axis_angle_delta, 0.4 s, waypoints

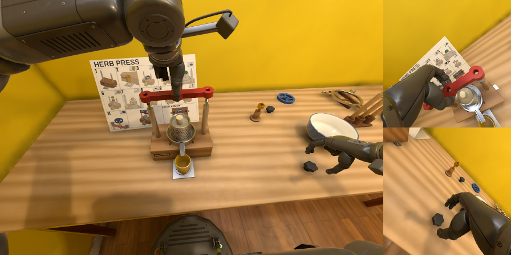R 283 -467 71, 0 0 -100, 99 16 0, 62, tips 15 8 125, 24 86 126, 6 86 126, -10 40 66, -22 39 59. L 430 5 272, 0 0 -100, -100 -1 0, 31, tips 15 -21 124, 23 -67 125, 6 -67 125, -10 -43 56, -22 -42 51. Base. Head -5 45. Camera 103 -9 491, 65 -6 -76, -8 -100 0

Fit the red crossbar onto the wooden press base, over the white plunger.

right position: 0.0 0.0 0.0; gripper: 6.3; thumb: 0.0 0.0 0.0; index: 0.0 0.0 0.0; middle: 0.0 0.0 0.0; ring: 0.0 0.0 -0.1; little: 0.0 0.0 -0.1
left position: 0.1 -0.1 -0.5; rotation: 0.95 -0.08 0.31 1.6; gripper: 1.6; thumb: 0.1 -2.1 -0.5; index: -0.1 1.0 -0.3; middle: 0.0 1.0 -0.4; ring: 0.0 0.0 0.0; little: 0.0 0.0 0.0
base: 0.0 0.0 0.0
head: -0.1 0.0
